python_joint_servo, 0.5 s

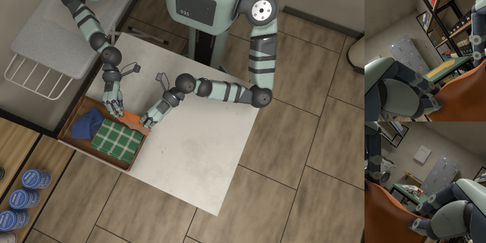R joints 60 60 106 124 2 38 -85, 548 -105 213, 51 45 -74, 78 11 61, 2, tips 13 29 106, 19 42 106, 5 44 106, -9 37 46. L joints 45 29 116 119 -18 60 -120, 546 -14 214, 55 -41 -73, -79 3 -62, 1, tips 12 -28 106, 20 -42 106, 1 -42 106, -9 -36 47. Torso joints 760. Base. Camera 699 209 1065, -24 -11 -96, -41 91 -1
right.servo_j([1.045, 1.040, 1.858, 2.162, 0.041, 0.662, -1.490])
right.gripper.move(0.002)
right.move_thumb(0.013, 0.029, 0.106)
right.move_index(0.019, 0.042, 0.106)
right.move_middle(0.005, 0.044, 0.106)
right.move_ring(-0.009, 0.037, 0.046)
left.servo_j([0.782, 0.499, 2.025, 2.080, -0.313, 1.053, -2.100])
left.gripper.move(0.001)
left.move_thumb(0.012, -0.028, 0.106)
left.move_index(0.020, -0.042, 0.106)
left.move_middle(0.001, -0.042, 0.106)
left.move_ring(-0.009, -0.036, 0.047)
torso.move(0.760)
base.move(0.000, 0.000, 0.000)

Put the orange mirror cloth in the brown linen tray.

right.servo_j([1.065, 1.018, 1.848, 1.991, 0.046, 0.514, -1.489])
right.gripper.move(0.000)
right.move_thumb(0.015, 0.052, 0.097)
right.move_index(0.017, 0.032, 0.101)
right.move_middle(0.005, 0.032, 0.100)
right.move_ring(-0.009, 0.036, 0.047)
left.servo_j([0.814, 0.395, 2.049, 1.881, -0.235, 0.960, -2.059])
left.gripper.move(0.000)
left.move_thumb(0.015, -0.052, 0.097)
left.move_index(0.017, -0.031, 0.101)
left.move_middle(0.004, -0.032, 0.100)
